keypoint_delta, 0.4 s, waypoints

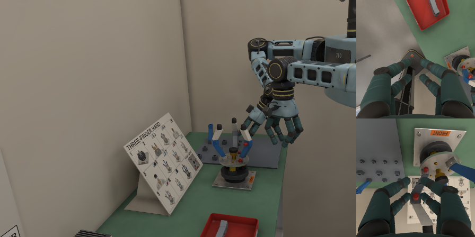R 236 492 1286, -55 82 16, -30 -2 -95, 19, tips 19 -17 131, 19 17 131, -19 17 131, -19 -18 131. L 288 384 923, 0 100 0, -62 0 78, 17, tips 19 17 131, 19 -16 131, -19 -16 131, -19 16 131. Base. Camera 674, -3 29 96, 100 10 0

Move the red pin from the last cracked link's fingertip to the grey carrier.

R500500500495500486504500514t500508500i500491500m500493500r500508500 L500500500503500496497500503t500500500i500500499m500499500r500500500 B500500500
